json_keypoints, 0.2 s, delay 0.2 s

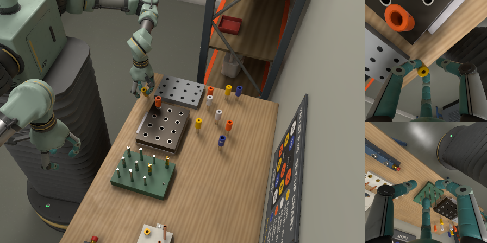R 280 -353 280, 0 0 -100, 0 100 0, 45, tips 0 -31 146, 26 15 146, -26 15 146. L 386 130 80, 0 0 -100, -39 -92 0, 33, tips 0 33 146, 18 -9 150, -18 -10 150. Base. Camera 662 -761 1041, -7 62 -78, 98 17 5
{"right": {"points": [280.7, -352.9, 400.0, 280.4, -385.2, 280.0, 280.4, -320.6, 280.0], "thumb": [0.0, -30.6, 146.3], "index": [26.2, 15.1, 146.5], "middle": [-26.1, 15.1, 146.5]}, "left": {"points": [386.4, 130.5, 200.1, 376.0, 106.1, 80.1, 396.6, 154.8, 80.1], "thumb": [0.0, 32.8, 146.5], "index": [18.0, -9.1, 150.4], "middle": [-17.8, -9.6, 150.1]}, "base": [0.0, 0.0, 0.000]}

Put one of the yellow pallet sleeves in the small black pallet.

{"right": {"points": [280.7, -352.8, 400.0, 280.5, -385.2, 280.0, 280.5, -320.4, 280.0], "thumb": [0.0, -30.9, 146.2], "index": [26.4, 14.8, 146.7], "middle": [-26.4, 14.8, 146.7]}, "left": {"points": [386.6, 130.4, 210.0, 378.8, 112.8, 90.0, 393.7, 148.1, 90.0], "thumb": [0.0, 33.4, 146.5], "index": [13.3, -8.2, 149.0], "middle": [-13.3, -9.5, 149.4]}}
